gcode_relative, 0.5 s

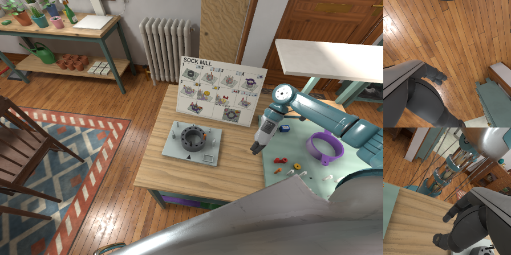R 298 -380 932, 0 0 -100, -50 86 -1, 16, tips 15 25 124, 15 68 126, 6 44 74. L -258 381 718, -95 20 -25, -27 -9 96, 96, tips 15 12 123, 21 -106 124, 4 -106 125. Base. Head -21 54. Camera 96 -26 1504, 55 -21 -81, -36 -93 0

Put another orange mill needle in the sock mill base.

T1 G91 G1 X-69.4 Y-61.5 Z-36.5 A0.2 B0.2 C25.3 S15.8
